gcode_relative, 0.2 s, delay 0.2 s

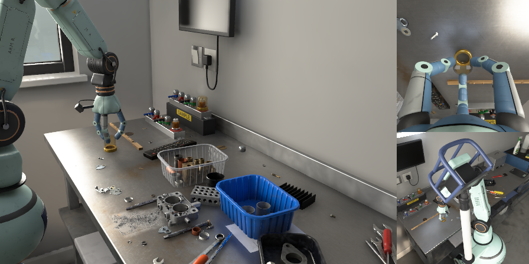R 304 125 50, 1 0 -100, 51 86 1, 34, tips 0 -25 146, 21 12 146, -22 12 146. Base. Camera -55 -1033 488, 49 80 -34, 85 -52 1

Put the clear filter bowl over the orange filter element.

G91 G1 X25.5 Y1.1 Z34.1 A0.0 B0.0 C0.0 S19.0
